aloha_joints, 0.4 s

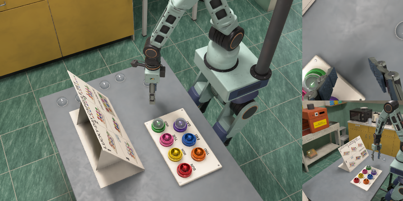R joints -17 23 -28 140 29 23 -7, 334 -47 902, 0 1 -100, -50 -87 -1, 68. Torso joints 398. Base. Camera 786 894 2160, -27 -57 -78, -90 43 0
[-0.288, 0.395, -0.488, 2.441, 0.507, 0.397, -0.117, 0.49, 0.398, 0.000, 0.000, 0.000]

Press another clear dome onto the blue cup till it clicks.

[0.055, 0.427, -0.446, 2.431, 0.516, 0.369, -0.428, 0.49, 0.398, 0.000, 0.000, 0.000]
